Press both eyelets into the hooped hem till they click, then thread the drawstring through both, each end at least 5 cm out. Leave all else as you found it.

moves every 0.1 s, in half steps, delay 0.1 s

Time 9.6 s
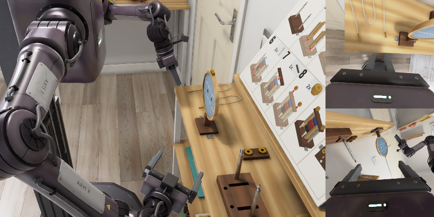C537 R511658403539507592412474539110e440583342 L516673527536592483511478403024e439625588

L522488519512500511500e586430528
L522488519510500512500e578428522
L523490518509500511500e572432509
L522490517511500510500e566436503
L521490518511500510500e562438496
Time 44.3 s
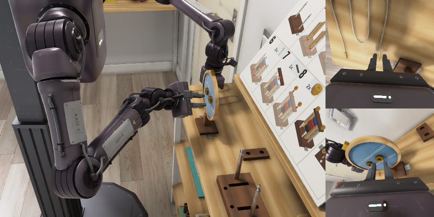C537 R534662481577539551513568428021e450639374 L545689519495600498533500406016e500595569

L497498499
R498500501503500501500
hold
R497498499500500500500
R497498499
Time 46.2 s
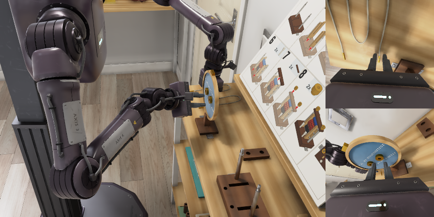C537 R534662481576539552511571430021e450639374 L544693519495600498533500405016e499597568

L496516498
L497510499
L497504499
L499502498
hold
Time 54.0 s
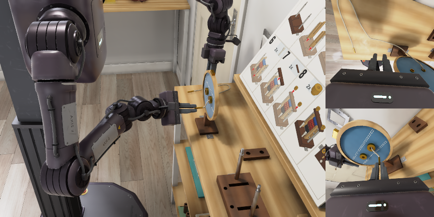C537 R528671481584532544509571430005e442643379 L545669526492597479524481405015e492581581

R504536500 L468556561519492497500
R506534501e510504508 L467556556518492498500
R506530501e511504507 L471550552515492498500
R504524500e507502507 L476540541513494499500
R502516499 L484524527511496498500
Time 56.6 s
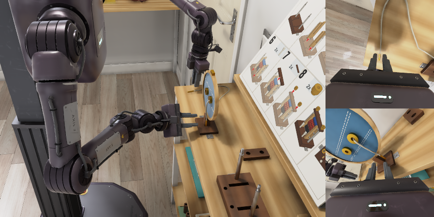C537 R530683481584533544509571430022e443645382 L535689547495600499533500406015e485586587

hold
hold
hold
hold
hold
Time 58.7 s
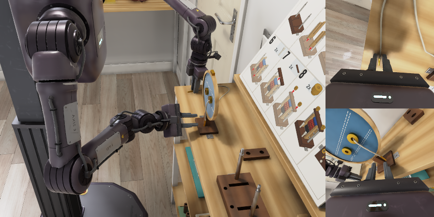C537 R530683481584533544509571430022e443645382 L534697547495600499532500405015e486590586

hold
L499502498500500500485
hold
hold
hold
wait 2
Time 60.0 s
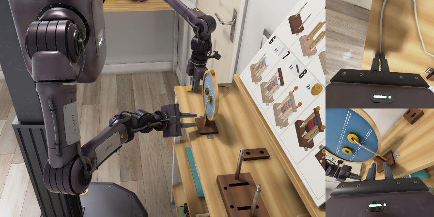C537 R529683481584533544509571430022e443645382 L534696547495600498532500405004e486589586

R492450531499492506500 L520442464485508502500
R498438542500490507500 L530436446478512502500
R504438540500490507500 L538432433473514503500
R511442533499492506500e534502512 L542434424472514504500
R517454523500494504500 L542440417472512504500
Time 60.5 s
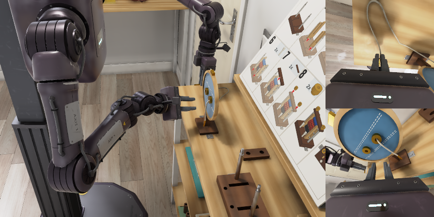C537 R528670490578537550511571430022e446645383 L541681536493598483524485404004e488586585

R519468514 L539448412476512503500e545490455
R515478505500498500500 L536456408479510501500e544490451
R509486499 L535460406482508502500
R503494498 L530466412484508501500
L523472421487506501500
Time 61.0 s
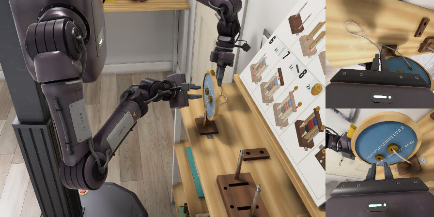C537 R533662494576539552512571430022e451645385 L553667512487592462515464408004e499583573

L513480438491504501500
L502486454
L498492471
L496496483
L497498492
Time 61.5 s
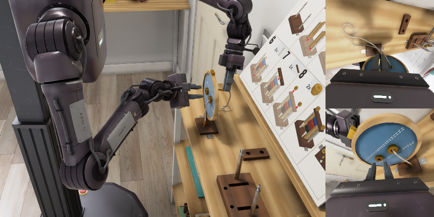C537 R533661494576539552512571430022e451645385 L557662496485589457512458410004e504584564

hold
hold
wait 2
L496498500
L494500502
hold
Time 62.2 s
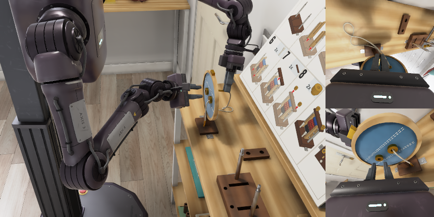C537 R533662494576539552512571430022e451645385 L556662495485589457512458410004e505584563

hold
hold
R500498500500502500497 L493498500
R501498502501502497500 L487498499
R501498502501504497500 L481498496
R503498501501506497500 L475498494
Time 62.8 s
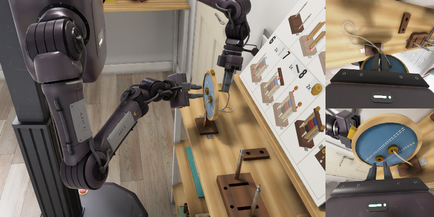C537 R533661494577538551512571430019e451645386 L555662495485589457512458410004e504584565

R506498501501506494500 L473498496
R504500502501506494497 L475498497
R504500502501506497500 L476498496498500501500
R506498501501506497500 L477498498
R504498500501506494500 L477496498
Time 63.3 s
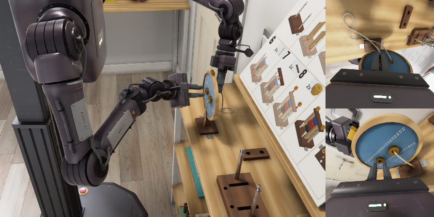C537 R535661495581535547510571430016e451647390 L548662494485589456512458410004e501585569

R503498501501504494500 L479496497e495494508
R503498501501504497500 L482498497
L486498497
R500500500 L492498498
hold
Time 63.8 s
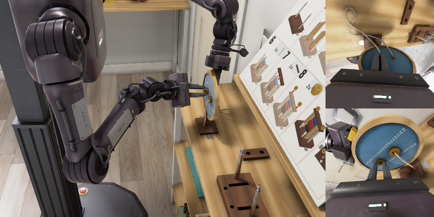C537 R536661495584532544510571430016e451648393 L544662494485589456512458410004e499585572

hold
R499498498502502499485
hold
hold
hold
hold
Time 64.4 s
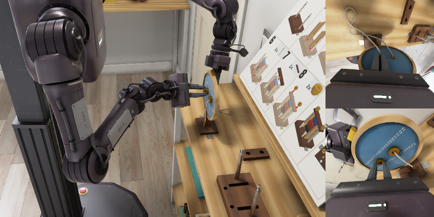C537 R536661495584532544509571430016e451648393 L544662494484589456512458410004e499585572

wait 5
L498498497
hold
hold
L498498497500500500511
hold
hold
hold
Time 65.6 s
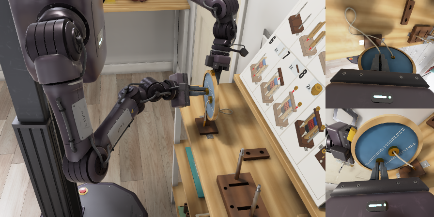C537 R536661495584532543509571430004e451648393 L544662494485589456512458410004e499585572

hold
L497500499
R497498499 L498498501
R494498499 L501494502
R486498497 L504486510502500499507
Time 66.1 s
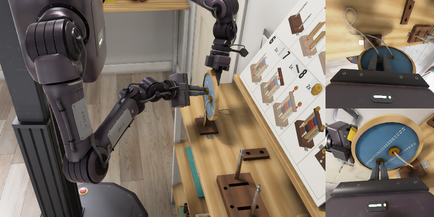C537 R536661495584532544509571430005e451648393 L544662494484589456512458410015e499585572

R476500496 L504480521503500498500
R469506496 L503480538508500497515
R466516495 L500484559512498497500
R468528494 L496486576517498494509e484468527
R471540495e490500492 L491490591522498493500e476456529
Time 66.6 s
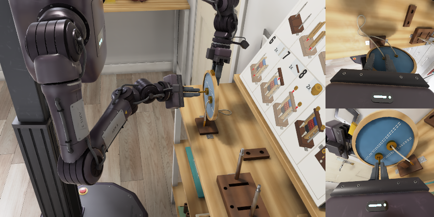C537 R530663494584532544509571431005e447648392 L546658503487591461512463408030e497582575

R479548497 L491490591522498493500e474458530
R492554498 L491492586522498493500e476460522
R502554499 L493492568517498494500e480468517
R506550498 L495494544511498495500e488486510
R506540498 L496498524506500498500e497494502
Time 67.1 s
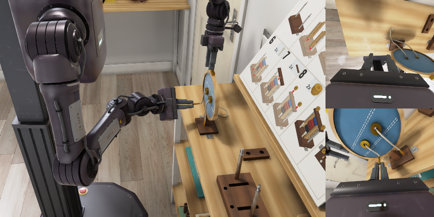C537 R527677494584532544509571430005e445649392 L544655526493597479512480403039e490571583

R506526498
R502512499
R499504498
L496498498
hold
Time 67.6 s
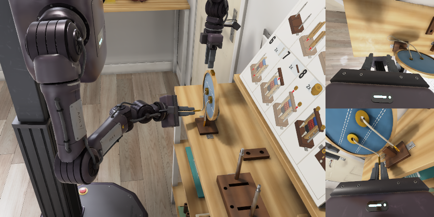C537 R528683494584532544509571430005e445649393 L544655529494598481512482402039e489570584

hold
hold
hold
hold
hold
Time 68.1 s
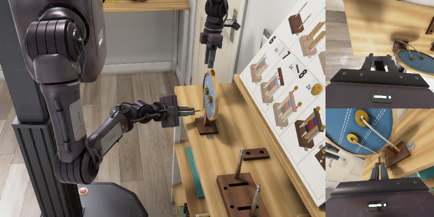C537 R528683494584532544509571430005e445649393 L544655529494598481512482402039e489570584

hold
hold
R499498498500500500517
hold
hold
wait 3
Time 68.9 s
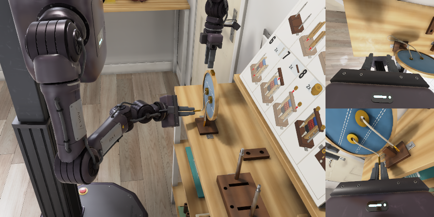C537 R528683494584532544509571430005e445649393 L544655529494598481512482402039e489570584

hold
hold
R496500498
R492500498
R485498495499500498505
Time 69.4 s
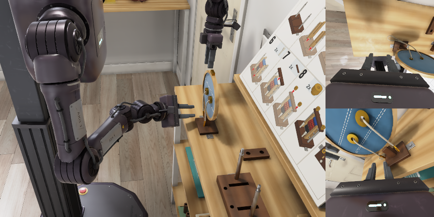C537 R528683494584532544509571430022e445649393 L544655529494598481512482402039e489570584

R476492489496498500500
R469488482492498503506
R471478469486498504500
R474466455479498504506
R481456444473496505500
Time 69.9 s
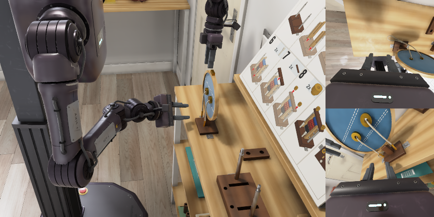C537 R522681490583536543509567426033e442648388 L544655529494598481512482402039e489570584

R485452439469494508500e509478454
R488452439468496506500e511480462
R487458446471496507500
R490468461480496506500
R494480475488498503500
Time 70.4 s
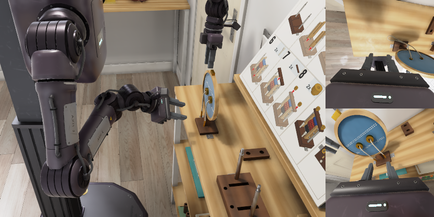C537 R518669474578552534509544411039e443642377 L544655529494598481512482402039e489570584

R497490488493500500500
hold
hold
R497498499
hold
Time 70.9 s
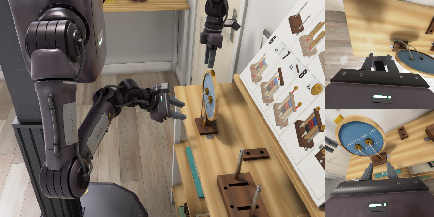C537 R517666471577555531510538408039e443641376 L544655529494598481512482402039e489570584

hold
hold
hold
hold
hold
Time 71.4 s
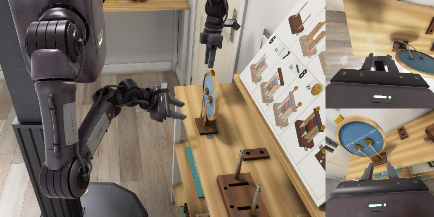C537 R517666471577555531510538408039e443641376 L544655529494598481512482402039e489570584

hold
hold
hold
hold
hold
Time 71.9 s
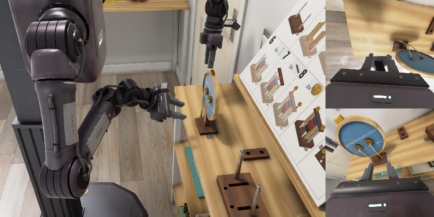C537 R517666471577555531510538408039e443641376 L544655529494598481512482402039e489570584

done
